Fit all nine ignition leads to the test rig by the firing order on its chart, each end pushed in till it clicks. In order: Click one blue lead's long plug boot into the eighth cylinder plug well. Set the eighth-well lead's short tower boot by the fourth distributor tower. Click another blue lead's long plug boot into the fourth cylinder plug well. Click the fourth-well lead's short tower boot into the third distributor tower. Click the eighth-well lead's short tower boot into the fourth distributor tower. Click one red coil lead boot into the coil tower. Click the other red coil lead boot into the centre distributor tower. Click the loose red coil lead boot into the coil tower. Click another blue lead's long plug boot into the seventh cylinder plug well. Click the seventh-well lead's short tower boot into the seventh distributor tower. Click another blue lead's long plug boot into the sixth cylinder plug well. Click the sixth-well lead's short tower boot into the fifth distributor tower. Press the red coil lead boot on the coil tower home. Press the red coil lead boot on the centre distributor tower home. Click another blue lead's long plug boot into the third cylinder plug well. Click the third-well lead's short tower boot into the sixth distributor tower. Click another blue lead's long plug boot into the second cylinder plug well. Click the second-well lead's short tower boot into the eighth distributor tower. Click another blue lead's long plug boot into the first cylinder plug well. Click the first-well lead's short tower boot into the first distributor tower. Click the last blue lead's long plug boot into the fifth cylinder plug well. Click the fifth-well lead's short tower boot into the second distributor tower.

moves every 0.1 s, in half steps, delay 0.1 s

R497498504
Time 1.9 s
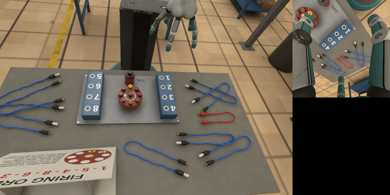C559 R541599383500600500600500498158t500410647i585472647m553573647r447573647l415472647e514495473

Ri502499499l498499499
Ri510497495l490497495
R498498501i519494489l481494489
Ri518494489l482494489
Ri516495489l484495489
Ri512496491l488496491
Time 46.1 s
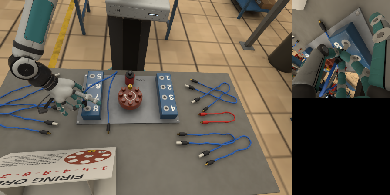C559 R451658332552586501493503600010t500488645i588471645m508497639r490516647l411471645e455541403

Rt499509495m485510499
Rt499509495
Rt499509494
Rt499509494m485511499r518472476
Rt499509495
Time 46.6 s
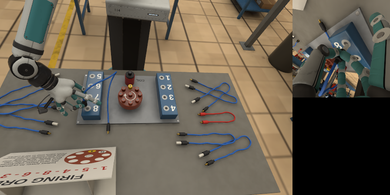C559 R451658332552586501493503600010t500488645i588471645m508497639r490516647l411471645e455541403

Rt499508495m485511500
Rt499508495
R501500502501500497500t499508495
R503504501500500487500
R504506500497500481500t499509495
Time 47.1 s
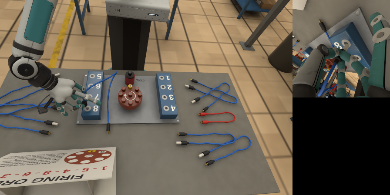C559 R451659332553585502493502600011t500488645i588471645m508496638r490516647l411471645e454543403

R503508501499500489500t499509495
R503506501t499508495
R503506501t499508495r519472475
R501506502t499508495
R501506502t499509495
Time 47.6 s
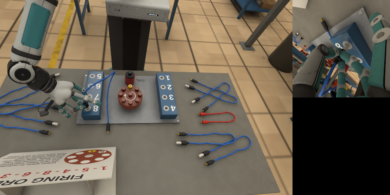C559 R452661332559581501493503600011t500488645i588471645m508496638r490516646l411471645e452547402

R501504502t499509496m486512501
Rt499509496
Rt499509495
Rt499509495
hold
R499500503
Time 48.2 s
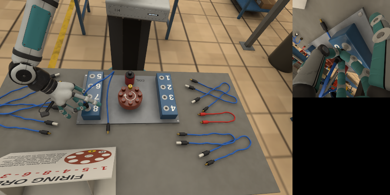C559 R452662332559581501493503600010t500488645i588471645m508496639r490516646l411471645e452547401

R499504503
R501510502
R501512502t499511493i501500500m485511500r520470473
R502514504t499514491m484509499r521469472
R502516504t499516489m483507497r521469471
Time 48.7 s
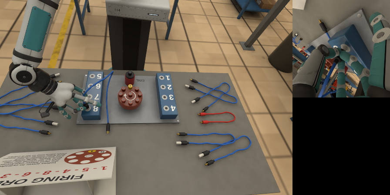C559 R451664332559581501493503600010t500488645i589471645m507496638r489515646l411471645e452549401

R502518504t499516489
R502518504t499516489m483508497r520471474
R501522502t499516490r520472475
R503524501t499515490m484509498
R504522503500500500500t500522483m490498495r518478483
